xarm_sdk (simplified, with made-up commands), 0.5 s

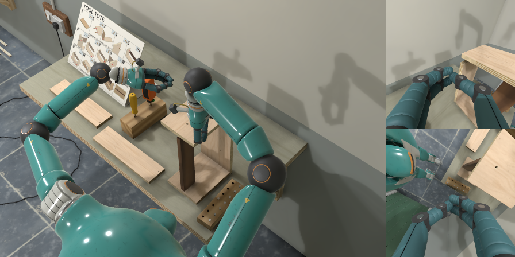R 368 8 452, 1 0 -100, 90 43 1, 0, tips 0 -3 145, 12 5 146, -12 5 146. L 579 287 360, 61 -73 -31, -77 -64 0, 0, tips 0 5 145, 12 -3 146, -12 -3 146. Base. Camera -412 -551 1605, 53 39 -76, 57 -82 -3
right.set_servo_cartesian([368.1, 7.7, 451.7, 179.6, 0.2, 115.7])
right.set_gripper_position(0)
right.move_thumb(0.0, -3.3, 144.9)
right.move_index(11.5, 4.8, 146.1)
right.move_middle(-11.5, 5.5, 146.2)
left.set_servo_cartesian([579.5, 287.2, 359.7, -179.3, -72.2, -50.9])
left.set_gripper_position(0)
left.move_thumb(0.0, 5.2, 144.8)
left.move_index(11.5, -3.3, 146.0)
left.move_middle(-11.5, -3.2, 146.4)
base.move(0.0, 0.0, 0.0)

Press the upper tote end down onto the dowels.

right.set_servo_cartesian([368.4, 8.5, 451.7, 179.6, 0.3, 115.7])
right.move_thumb(0.0, -1.5, 144.4)
right.move_index(11.5, 3.7, 145.8)
right.move_middle(-11.5, 4.9, 145.5)
left.set_servo_cartesian([579.6, 287.9, 359.5, -179.4, -72.2, -50.8])
left.move_thumb(0.0, 3.7, 144.3)
left.move_index(11.5, -1.5, 145.7)
left.move_middle(-11.5, -2.0, 146.1)
base.move(30.5, 73.8, -6.5)
